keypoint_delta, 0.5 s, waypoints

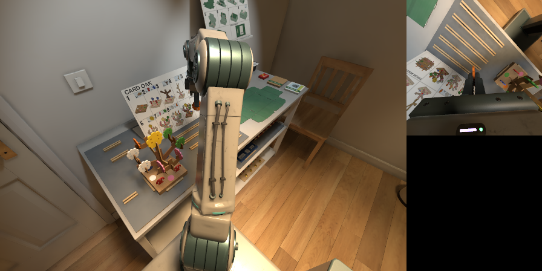R -29 443 657, 1 100 0, 1 0 -100, 3. Base. Camera 684, 0 70 71, 100 0 0

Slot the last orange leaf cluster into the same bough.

R373450408508500492487499507 B500500500
